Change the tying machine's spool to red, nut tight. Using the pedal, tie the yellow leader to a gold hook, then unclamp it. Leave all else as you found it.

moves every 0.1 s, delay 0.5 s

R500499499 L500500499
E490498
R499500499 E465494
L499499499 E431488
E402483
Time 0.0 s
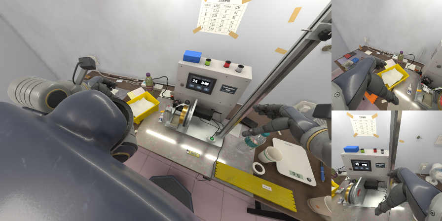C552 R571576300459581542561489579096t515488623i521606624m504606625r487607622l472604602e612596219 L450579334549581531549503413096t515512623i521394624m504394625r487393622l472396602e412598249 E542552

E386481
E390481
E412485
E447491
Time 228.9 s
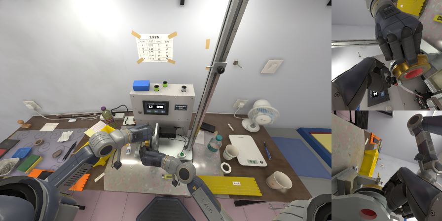C545 R475636315461536585408485464000t521544580i518545623m506543575r490540566l478539559e564632224 L476623333503565576400506499005t507468625i523441625m507455569r491459562l478459556e394611247 E503546

Lt502490498i499510498
Lt501485497i502515497
Lt498486497i503514496
Li502514496
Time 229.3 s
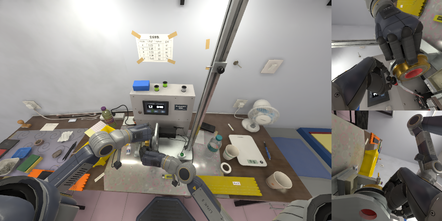C545 R475636315461536585408485464000t521544580i518545623m506543575r490540566l478539559e564632224 L476623333503565576400505499011t513472625i518437625m507455569r491459562l478459556e394611248 E503546

hold
Lt498487496i502514495
hold
Lt498486496i503514495
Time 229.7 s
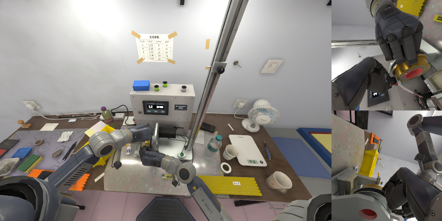C545 R475636315461536585408485464000t521544580i518545623m506543575r490540566l478539559e564632224 L476623333503565576400506499005t516468624i516441625m507455569r491459562l478459556e394611248 E503546

Li503514495
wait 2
Lt500487497i501512496
Lt498493498i501507497
Lt496501499i503499499
Lt494504500i503496500
Lt496504500i501497500
Lt500503500i498497500
Lt503502500i496499500
Lt504501500i496499500
Lt499500500i501500500
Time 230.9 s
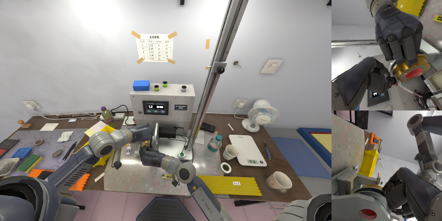C545 R475636315461536585408485464000t521544580i518545623m506543575r490540566l478539559e564632224 L476623333503565576400506499006t513469624i520440625m507455569r491459562l478459556e394611247 E503546

Lt501499500i500499500m500501503r500500502l500500502
Lt502499500i498498500m499501505
Lt503497500i497499500r499501504l501502503
Lt502494500i498503500
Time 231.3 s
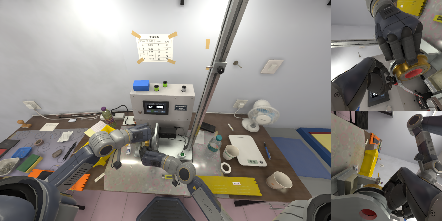C545 R475636315461536585408485464000t521544580i518545623m506543575r490540566l478539559e564632224 L476623333503565576400505499011t512472624i518437625m507455569r491459562l478459556e394611248 E503546

hold
Lt500497500i500505500
Lt500500499i500505500
Li500503500
Lt501488497i501509497m500500499r500499499
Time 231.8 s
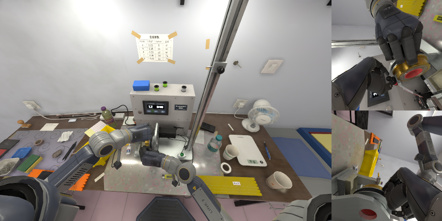C545 R475636315461536585408485464000t521544580i518545623m506543575r490540566l478539559e564632224 L476623333503565576400505499011t514471625i516435625m506456573r490460564l479460558e394611248 E503546

Lt503474491i504520491m500500497r500500497l500500498
Lt504464484i506530484
Li506531484m500500497r500500497l501500497
Lm500500497r500500497
